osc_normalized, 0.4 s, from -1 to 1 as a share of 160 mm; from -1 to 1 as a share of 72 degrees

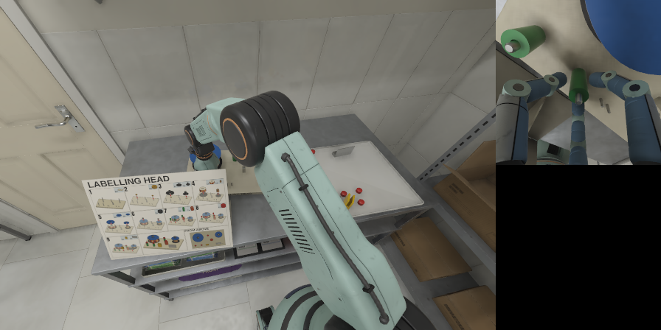R 545 246 910, 0 1 -100, 13 -99 -1, 33, tips 0 -25 146, 21 12 146, -21 12 146. Base. Head -12 50. Camera 45 194 1564, 63 -14 -76, -21 -98 0

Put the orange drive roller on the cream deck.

[-0.042, -0.300, 0.269, 0.000, 0.000, 0.000, 0.25, 0.000, -0.060, -0.001, 0.056, 0.030, 0.000, -0.056, 0.030, 0.000, 0.000, 0.000, 0.000, 0.000, 0.000]
